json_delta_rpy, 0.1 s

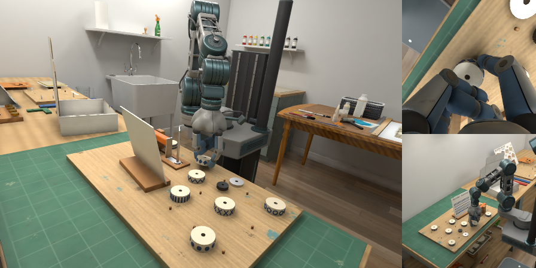R 375 206 56, 0 0 -100, 99 -11 0, 0, tips 0 22 127, 31 0 164, 0 -18 95, -33 0 165. Base. Camera 889 626 374, -71 -61 -34, -68 73 10

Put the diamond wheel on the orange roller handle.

{"arm": {"position": {"x": -0.1, "y": 0.0, "z": -3.7}}}
